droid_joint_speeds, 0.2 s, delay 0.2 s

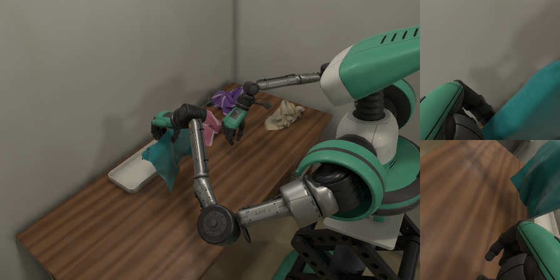R joints 81 48 -80 95 100 -57 -39, 516 -100 861, 0 -1 -100, 21 98 -1, 12, tips 15 28 124, 15 65 125, 6 44 74, -10 40 66, -22 39 59. L joints 68 41 -44 103 38 -76 38, 635 166 1017, 27 -3 -96, -96 10 -27, 27, tips 19 -18 125, 19 -61 127, 5 -58 127, -13 -54 122, -28 -50 109. Torso joints 221. Base. Camera -20 814 1708, 46 -63 -62, -83 -56 -4

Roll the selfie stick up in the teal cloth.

[0.00, 0.00, 0.00, 0.00, 0.00, 0.00, 0.00, 0.87, 0.000, 0.000, 0.000, 0.000, 0.000, 0.000, 0.000, 0.000, 0.000, 0.000, 0.000, 0.000, 0.000, 0.000, 0.000, -0.07, -0.03, -0.04, -0.10, -0.11, 0.21, -0.04, 0.88, 0.000, 0.000, 0.000, 0.000, 0.000, 0.000, 0.000, 0.000, 0.000, 0.000, 0.000, 0.000, 0.000, 0.000, 0.000, 0.000, 0.000, 0.000, 0.00]
